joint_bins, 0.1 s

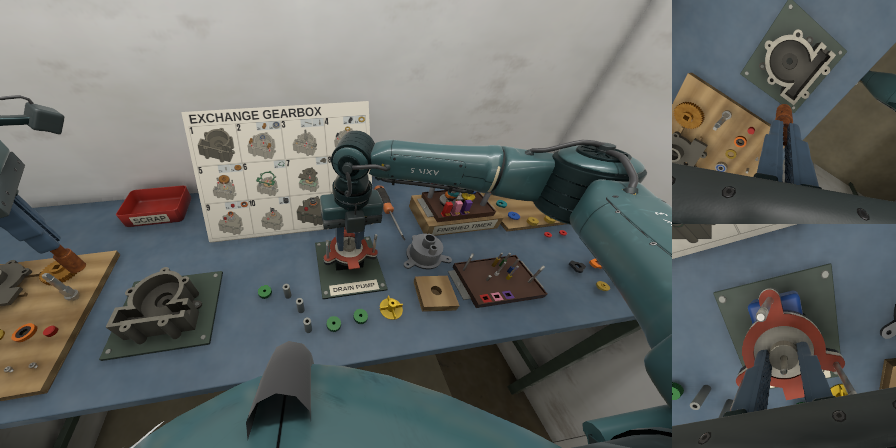R joints 81 28 -89 93 -97 87 64, 472 -95 931, -1 0 -100, 1 -100 0, 27. L joints 107 71 -89 113 -78 103 -22, 391 328 1102, 1 0 -100, -91 -42 -1, 5. Torso joints 423. Base. Head -9 45. Camera 110 -12 1354, 70 -11 -70, -15 -99 0

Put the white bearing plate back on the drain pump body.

129 128 128 129 128 128 128 86 128 128 128 128 128 128 128 0 128 128 128 128 128 128
